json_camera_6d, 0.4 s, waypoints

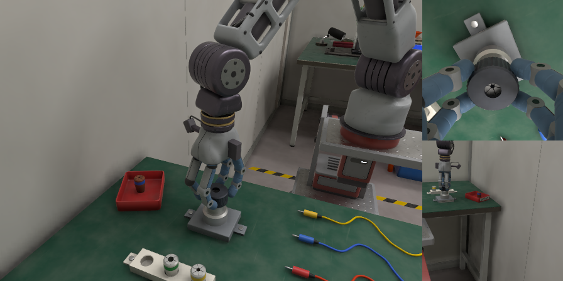R 9 105 582, -1 88 48, 72 -32 61, 34, tips 19 -25 146, 18 25 146, -18 25 146, -18 -25 147. Base. Camera 1213, 1 -88 -48
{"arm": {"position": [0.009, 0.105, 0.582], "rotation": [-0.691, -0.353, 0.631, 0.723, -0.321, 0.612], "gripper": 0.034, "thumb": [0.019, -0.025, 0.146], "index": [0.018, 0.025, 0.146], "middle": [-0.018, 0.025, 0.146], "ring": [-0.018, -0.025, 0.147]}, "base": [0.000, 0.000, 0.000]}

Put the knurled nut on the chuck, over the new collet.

{"arm": {"position": [0.009, 0.106, 0.584], "rotation": [-0.691, -0.354, 0.630, 0.723, -0.321, 0.612], "gripper": 0.045, "thumb": [0.018, -0.031, 0.146], "index": [0.018, 0.032, 0.146], "middle": [-0.018, 0.032, 0.146], "ring": [-0.018, -0.031, 0.146]}, "base": [0.000, 0.001, 0.000]}
